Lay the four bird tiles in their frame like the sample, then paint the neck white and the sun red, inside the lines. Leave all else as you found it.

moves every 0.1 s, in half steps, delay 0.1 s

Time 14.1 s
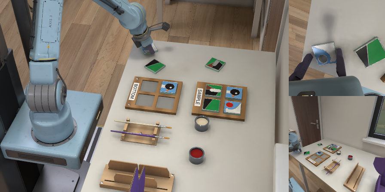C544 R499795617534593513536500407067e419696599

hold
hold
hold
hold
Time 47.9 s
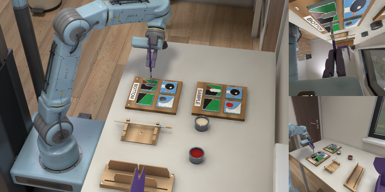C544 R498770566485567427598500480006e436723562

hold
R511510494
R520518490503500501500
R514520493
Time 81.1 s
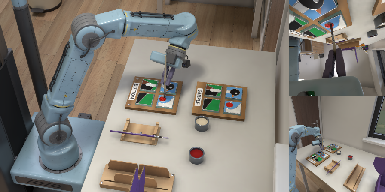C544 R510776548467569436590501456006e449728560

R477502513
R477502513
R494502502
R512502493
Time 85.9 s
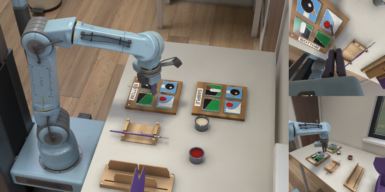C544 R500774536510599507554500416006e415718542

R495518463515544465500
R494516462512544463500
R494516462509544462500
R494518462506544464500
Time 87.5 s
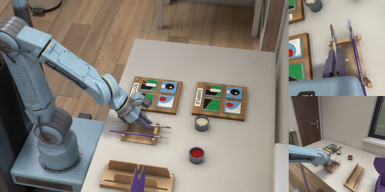C544 R497792516568572486480500402006e392719546

hold
hold
hold
hold
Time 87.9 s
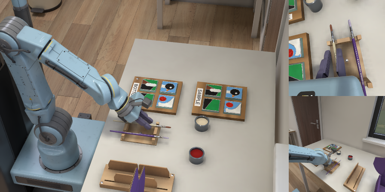C544 R497792516568572486480500402016e392719546

hold
R500482500
R499460498500500500513
R496436500501500502500
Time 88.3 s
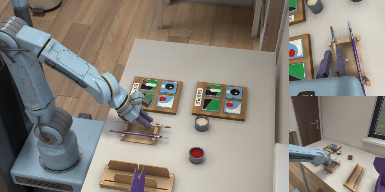C544 R497789516568572486480501402016e392719546

R494418500501500508540
R486412503503500514538
R482420503504502518536
R484442502503502514500
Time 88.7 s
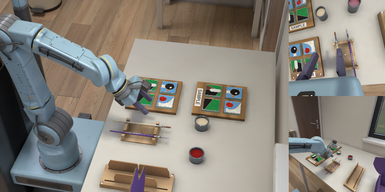C544 R494772516563577488480501402057e387720551

R490464502502500510500
R496484501
R500496500
hold
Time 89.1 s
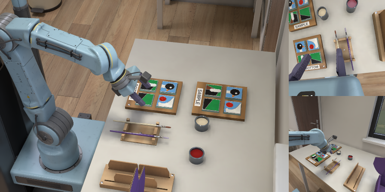C544 R492765517558580488480501402072e387720553

hold
hold
hold
hold
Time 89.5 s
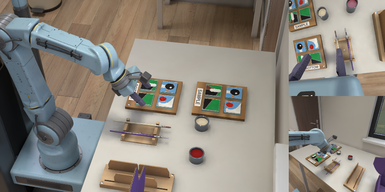C544 R492765516558580488480501402072e387720553

hold
hold
hold
hold
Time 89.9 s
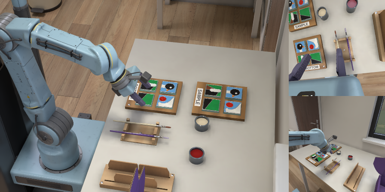C544 R493765516558580488480501402072e387720552

hold
hold
hold
hold
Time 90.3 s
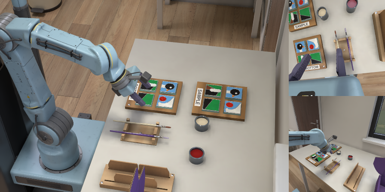C544 R493765516558580488480501402072e387720552

hold
hold
hold
hold
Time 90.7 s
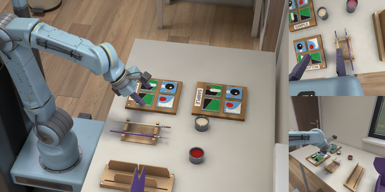C544 R493765516558580488480501402072e387720552

done
